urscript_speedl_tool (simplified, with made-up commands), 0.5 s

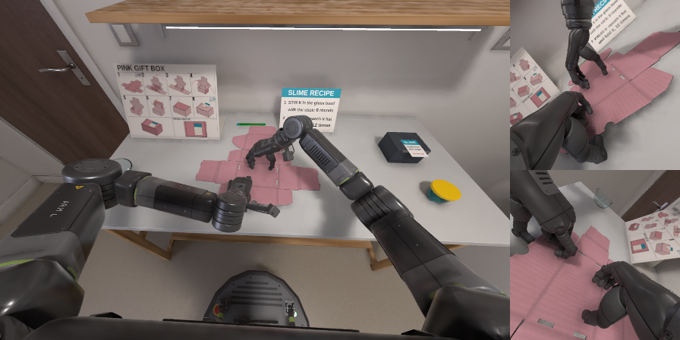R 24 518 427, 0 100 1, -98 0 19, 55, tips 15 12 125, 22 82 125, 4 82 125, -13 83 122, -28 84 109. L -31 534 300, 2 98 17, -10 17 -98, 27, tips 16 -18 106, 16 -76 107, 6 -44 74, -10 -40 66, -21 -39 60. Base. Head 2 47. Camera 1335, 0 78 62, 100 0 0

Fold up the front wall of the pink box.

right: speedl(in_tool([0.000, 0.001, 0.000, 0.00, 0.00, 0.00]), a=5)
right: rq_move(104)
right: set_thumb([0.002, -0.001, -0.001])
right: set_index([0.000, 0.000, 0.000])
right: set_middle([0.000, 0.000, 0.000])
right: set_ring([0.000, 0.000, 0.000])
right: set_little([0.000, 0.000, 0.000])
left: speedl(in_tool([0.000, -0.015, -0.027, 0.00, 0.00, 0.00]), a=5)
left: rq_move(185)
left: set_thumb([0.000, 0.000, 0.000])
left: set_index([0.000, 0.000, 0.000])
left: set_middle([0.000, 0.000, 0.000])
left: set_ring([0.000, 0.000, 0.000])
left: set_little([0.000, 0.000, 0.000])
set_base([0.000, 0.000, 0.000])
set_head([0.00, 0.00])
